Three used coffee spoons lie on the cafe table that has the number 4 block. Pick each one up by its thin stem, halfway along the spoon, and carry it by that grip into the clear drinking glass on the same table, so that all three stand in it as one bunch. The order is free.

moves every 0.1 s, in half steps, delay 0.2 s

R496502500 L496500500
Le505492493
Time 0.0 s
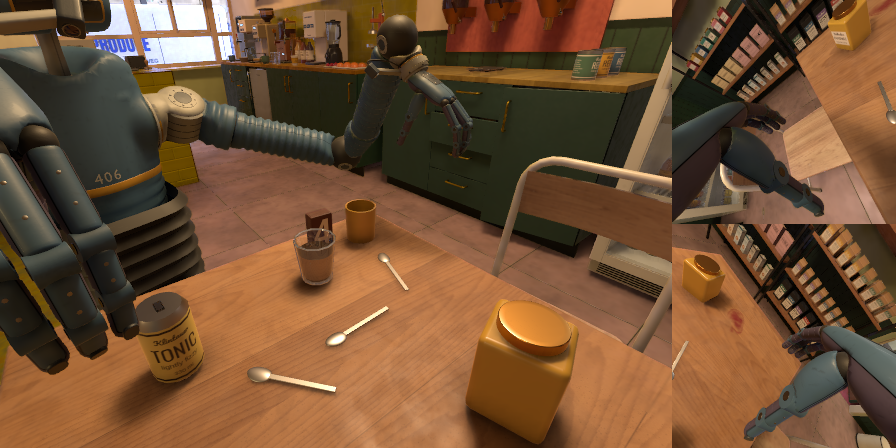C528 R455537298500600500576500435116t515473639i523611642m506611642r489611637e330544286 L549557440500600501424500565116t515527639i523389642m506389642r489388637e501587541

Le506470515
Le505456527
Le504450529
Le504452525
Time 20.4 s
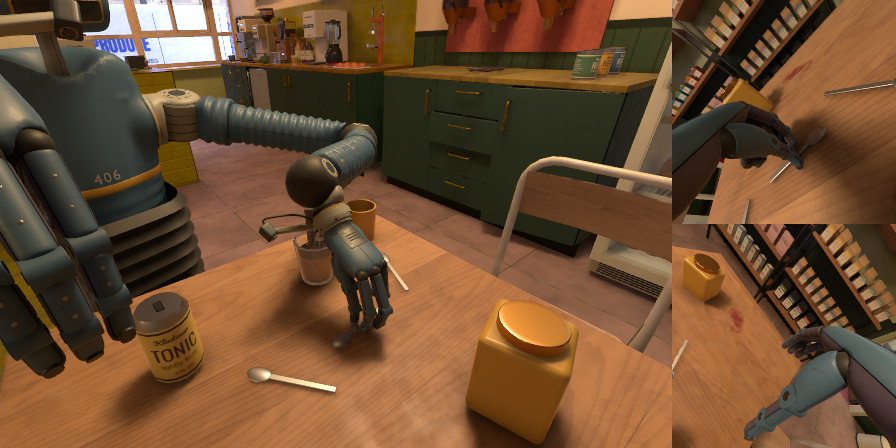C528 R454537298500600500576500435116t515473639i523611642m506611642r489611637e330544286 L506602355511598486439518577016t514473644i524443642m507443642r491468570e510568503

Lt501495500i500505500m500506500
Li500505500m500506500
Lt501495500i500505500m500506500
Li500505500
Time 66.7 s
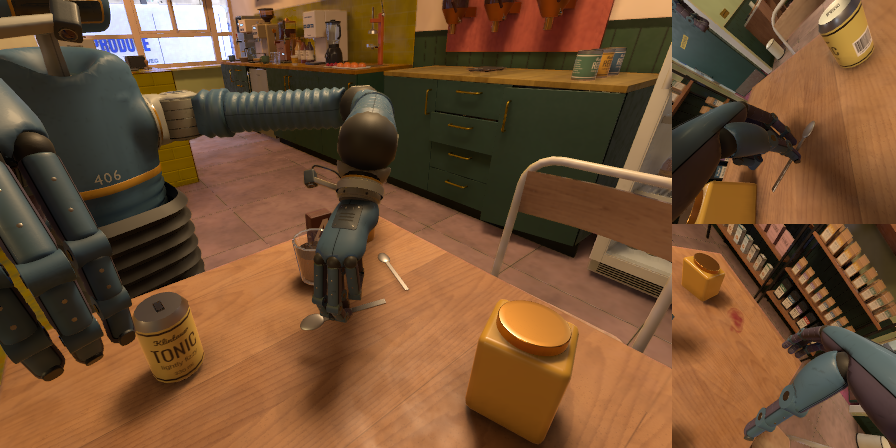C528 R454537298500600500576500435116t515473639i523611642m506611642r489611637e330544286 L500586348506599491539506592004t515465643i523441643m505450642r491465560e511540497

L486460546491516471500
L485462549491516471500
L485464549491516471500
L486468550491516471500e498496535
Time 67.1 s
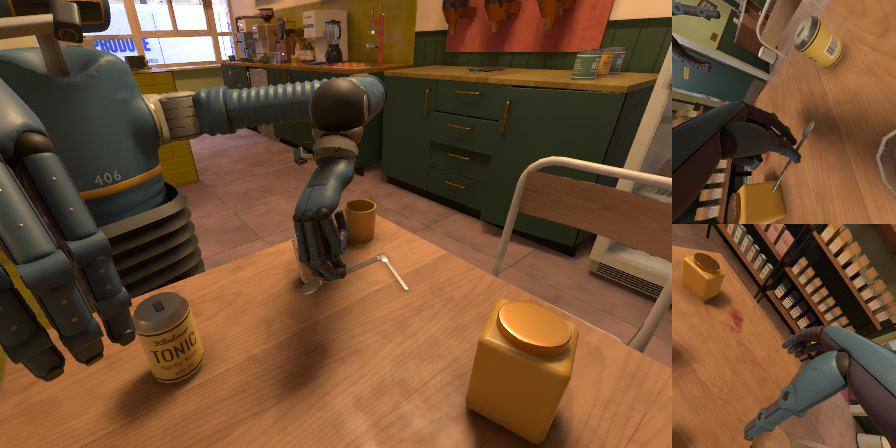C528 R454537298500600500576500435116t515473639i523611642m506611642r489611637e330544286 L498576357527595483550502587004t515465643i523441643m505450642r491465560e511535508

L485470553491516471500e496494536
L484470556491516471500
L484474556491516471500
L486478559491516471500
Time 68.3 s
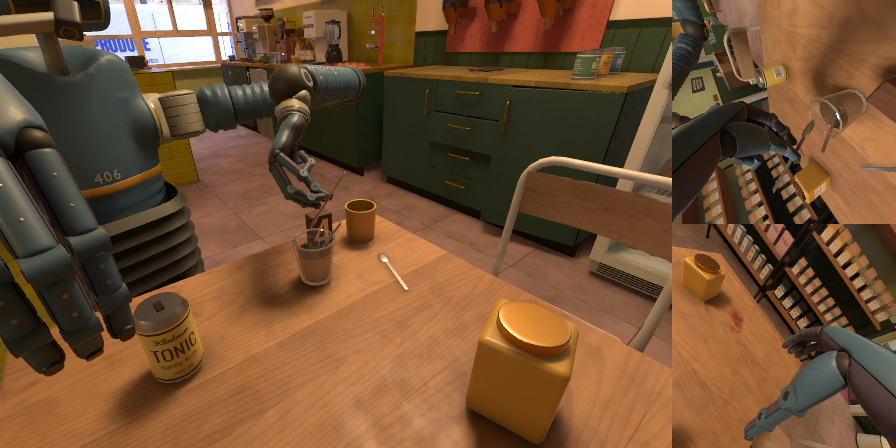C528 R454537298500600500576500435116t515473639i523611642m506611642r489611637e330544286 L492564391564561453570480569004t515465643i523441643m505450642r491465560e504534550

hold
hold
hold
hold
L496500497
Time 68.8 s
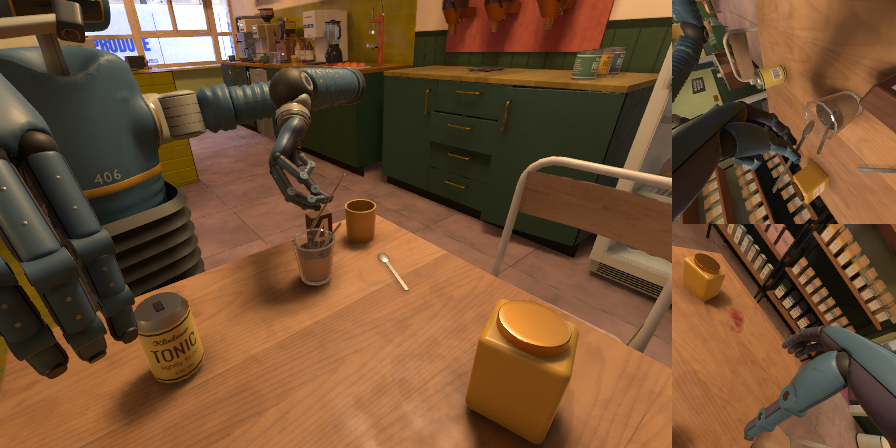C528 R455537298500600500576500435116t515473639i523611642m506611642r489611637e330544286 L492565392564561452570480568004t515465643i523441643m505450642r491465560e504535551

hold
L496500500
hold
hold
L495514503
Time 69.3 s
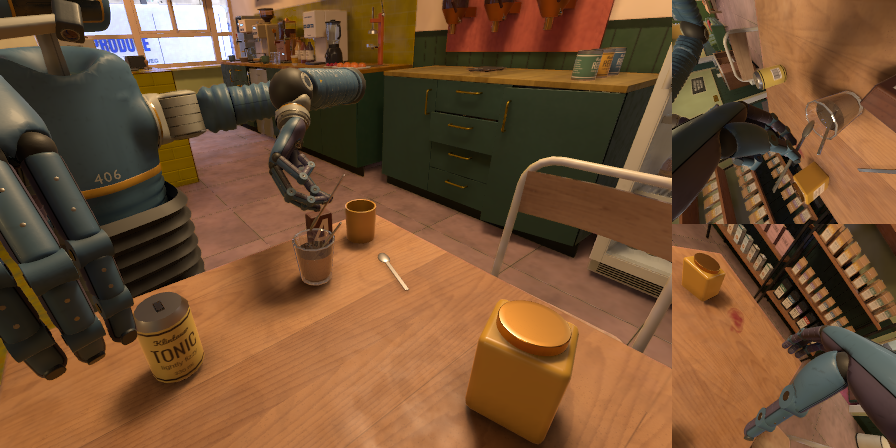C528 R455537298500600500576500435116t515473639i523611642m506611642r489611637e330544286 L492565392564561452570480568004t515465643i523441643m505450642r491465560e504535550

L494530506
L496542509
L496544509
L496544509
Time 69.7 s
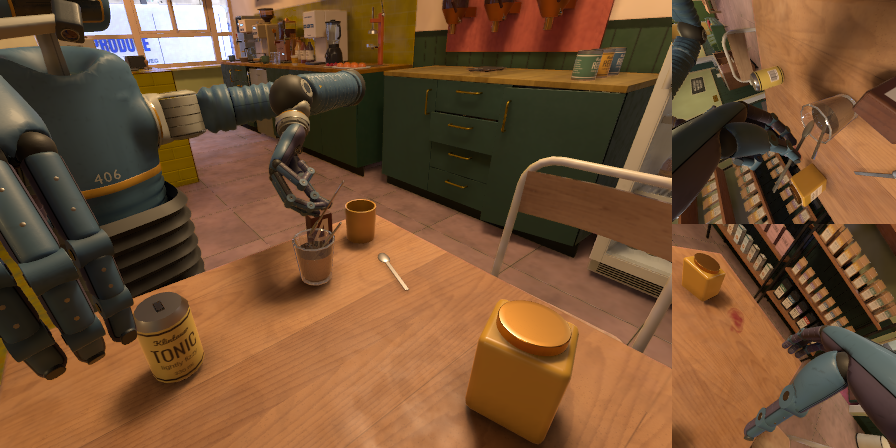C528 R455537298500600500576500435116t515473639i523611642m506611642r489611637e330544286 L491569392563561452570480568004t515465643i523441643m505450642r491465560e504537551

L496544509
L495540507
L495532507
L495518503
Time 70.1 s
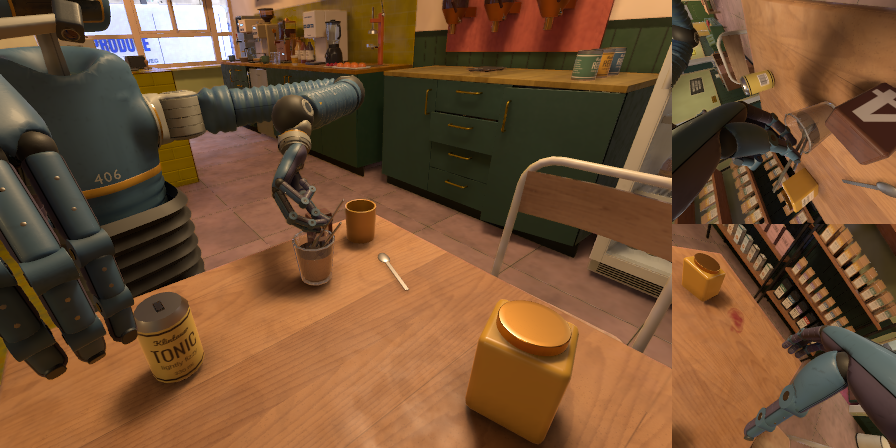C528 R455537298500600500576500435116t515473639i523611642m506611642r489611637e330544286 L491578394564561452570480568004t515465643i523441643m505450642r491465560e504541553

hold
Lt499497500m501505497
Lm501507496
Lt498510501
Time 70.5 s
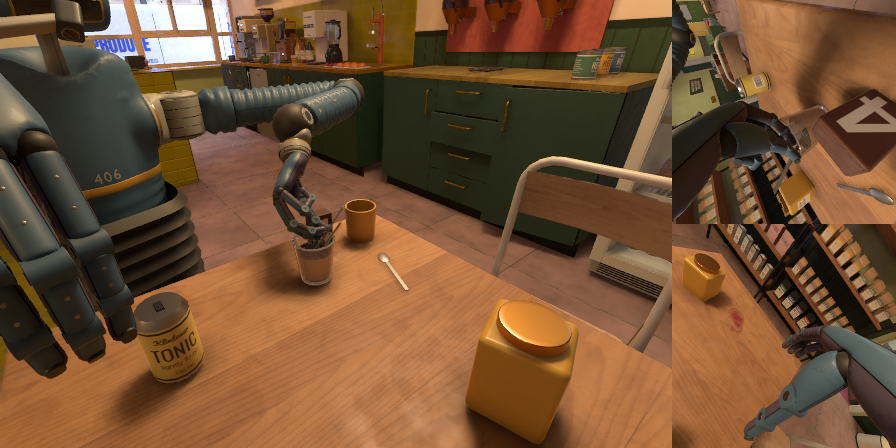C528 R455537298500600500576500435116t515473639i523611642m506611642r489611637e330544286 L491581395564561452570480568004t515465643i523441643m505450642r491465560e503543554

L498500501
Lt498510501m500507496
Lt498510500i501499499m500505497
Lm500502499
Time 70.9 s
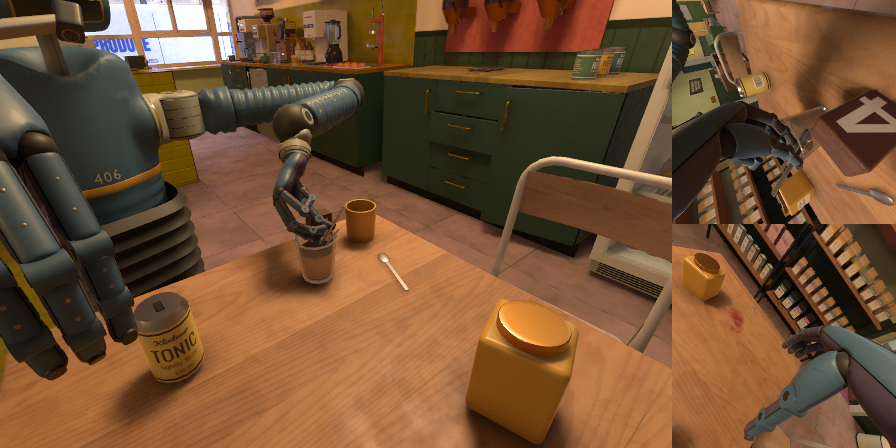C528 R455537298500600500576500435116t515473639i523611642m506611642r489611637e330544286 L491582395564561452570480568012t514475644i523441643m506455639r491465560e503543554

Lt500501500m500498502
Lt501495500i500499501m500496503
Lt501494500i499499501m500496502
Li499500501
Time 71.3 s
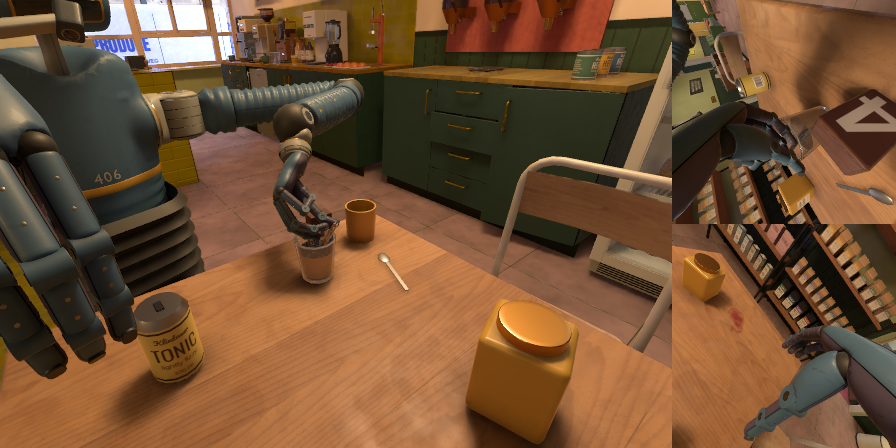C528 R455537298500600500576500435116t515473639i523611642m506611642r489611637e330544286 L491582395563561452570480568018t513481645i523440641m506457639r491465560e503543554

Lt500498500
hold
hold
Lt500501500i501500500
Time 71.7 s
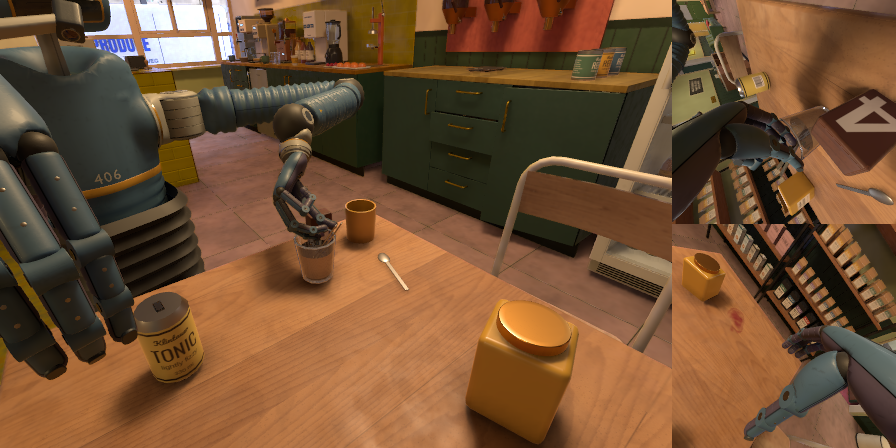C528 R455537298500600500576500435116t515473639i523611642m506611642r489611637e330544286 L491582395563561452570480568014t513476645i522440643m506454640r491465560e503543554

L494492501
L488476507e505488484
L489462513
L495456516
L509448520505502502500
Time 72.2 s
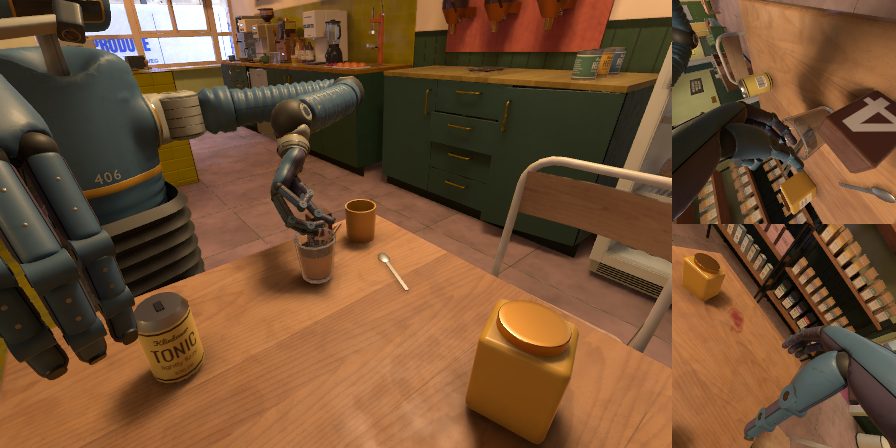C528 R455537298500600500576500435116t515473639i523611642m506611642r489611637e330544286 L490578396564561452570480568015t513477645i523440643m506454640r491465560e503542554

L526434527514508509500
L536428529519514515500
L542432528523518517500
L548442522523520517500
